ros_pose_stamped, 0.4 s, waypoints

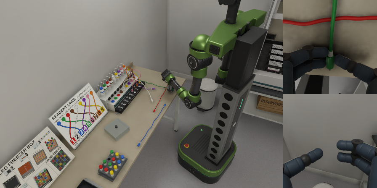R 328 -639 930, 53 -84 -6, -84 -54 8, 22, tips 0 -20 130, 12 19 131, -12 19 131. L 421 49 799, -11 -2 -99, 26 -96 -1, 10, tips 0 15 127, 12 -11 129, -12 -13 131. Base. Camera -507 1256 2121, 56 -49 -67, -71 -70 -7
right_pose: {position: {x: 0.3277, y: -0.6388, z: 0.9300}, orientation: {x: 0.652, y: -0.327, z: 0.586, w: 0.354}}
right_gripper: {position: 0.0220}
right_thumb: {thumb_x: 0.0000, thumb_y: -0.0200, thumb_z: 0.1297}
right_index: {index_x: 0.0115, index_y: 0.0193, index_z: 0.1308}
right_middle: {middle_x: -0.0115, middle_y: 0.0188, middle_z: 0.1306}
left_pose: {position: {x: 0.4214, y: 0.0493, z: 0.7990}, orientation: {x: 0.989, y: 0.134, z: -0.056, w: 0.005}}
left_gripper: {position: 0.0100}
left_thumb: {thumb_x: 0.0000, thumb_y: 0.0152, thumb_z: 0.1272}
left_index: {index_x: 0.0115, index_y: -0.0109, index_z: 0.1290}
left_middle: {middle_x: -0.0115, middle_y: -0.0130, middle_z: 0.1305}
base: {forward: 0.0000, left: 0.0000, turn_left: 0.000}

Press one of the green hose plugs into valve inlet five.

right_pose: {position: {x: 0.3283, y: -0.6389, z: 0.9299}, orientation: {x: 0.653, y: -0.327, z: 0.585, w: 0.354}}
right_gripper: {position: 0.0224}
right_thumb: {thumb_x: 0.0000, thumb_y: -0.0200, thumb_z: 0.1298}
right_index: {index_x: 0.0115, index_y: 0.0192, index_z: 0.1309}
right_middle: {middle_x: -0.0115, middle_y: 0.0192, middle_z: 0.1308}
left_pose: {position: {x: 0.4199, y: 0.0505, z: 0.7922}, orientation: {x: 0.989, y: 0.134, z: -0.061, w: 0.001}}
left_gripper: {position: 0.0000}
left_thumb: {thumb_x: 0.0000, thumb_y: -0.0052, thumb_z: 0.1129}
left_index: {index_x: 0.0115, index_y: 0.0040, index_z: 0.1207}
left_middle: {middle_x: -0.0115, middle_y: 0.0062, middle_z: 0.1192}
base: {forward: -0.0001, left: -0.0001, turn_left: 0.000}
